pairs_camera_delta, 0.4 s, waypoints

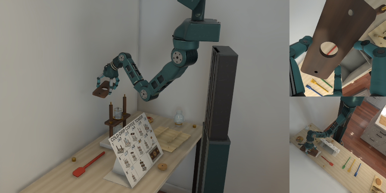R -229 -48 2050, -19 87 46, 94 29 -16, 94, tips 0 -70 152, 41 24 152, -41 24 151. Base. Camera 1094, 3 -94 -35

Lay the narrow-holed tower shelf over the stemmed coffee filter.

position x=-10 y=-1 z=+108 rotation rx=-8.4 ry=+15.3 rz=-2.5 grip=-15 thumb thumb_x=+0 thumb_y=+32 thumb_z=+0 index index_x=-8 index_y=-19 index_z=-3 middle middle_x=+7 middle_y=-19 middle_z=-3 | base forward=+0 left=+0 turn_left=+0.0
